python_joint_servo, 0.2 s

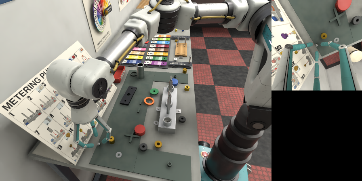R joints 101 -22 -101 61 102 -82 -49, 538 303 38, 0 -1 -100, -65 76 -1, 35, tips 0 -24 199, 21 12 200, -21 12 200. Torso joints 309. Base. Camera 255 534 550, 31 -68 -66, -93 -36 -7
arm.servo_j([1.760, -0.380, -1.766, 1.069, 1.781, -1.423, -0.851])
arm.gripper.move(0.035)
arm.move_thumb(0.000, -0.024, 0.199)
arm.move_index(0.021, 0.012, 0.200)
arm.move_middle(-0.021, 0.012, 0.200)
torso.move(0.309)
base.move(0.000, 0.000, 0.000)

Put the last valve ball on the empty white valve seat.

arm.servo_j([1.751, -0.378, -1.771, 1.071, 1.777, -1.413, -0.847])
arm.gripper.move(0.034)
arm.move_thumb(0.000, -0.022, 0.199)
arm.move_index(0.018, 0.011, 0.200)
arm.move_middle(-0.018, 0.010, 0.200)
